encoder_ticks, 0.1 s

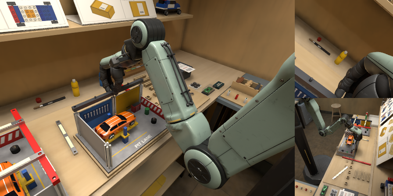R joints 52 9 127 4 -97 -5, 416 -368 962, 3 -4 -100, 71 -70 5, 9, tips 19 41 149, 31 69 150, 8 69 150, -14 52 67. Torso joints 644. Base. Camera 326 148 1292, -6 -82 -57, -100 2 8
2635,2155,3494,2098,945,1988,9,19,41,149,31,69,150,8,69,150,-14,52,67,644,0,0,2048

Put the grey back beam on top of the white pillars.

2636,2152,3490,2099,952,1989,0,20,59,143,29,62,147,7,60,146,-14,52,67,644,0,0,2048
